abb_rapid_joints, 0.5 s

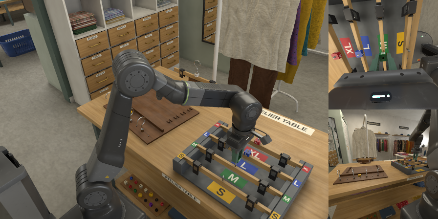R joints 32 32 76 0 72 -118, 462 -325 132, 0 0 -100, -100 7 0, 21. Torso joints 343. Base. Camera -177 -564 834, 59 54 -59, 65 -76 -5
MoveAbsJ [31.8,32.0,75.9,0.2,72.2,-117.9], vmax, fine, tool0;
g_MoveTo 21.2;
Set_torso [342.8];
Set_base [0.0,0.0,0.0];

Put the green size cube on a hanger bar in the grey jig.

MoveAbsJ [31.8,32.9,77.3,0.2,70.0,-117.8], vmax, fine, tool0;
g_MoveTo 0.2;
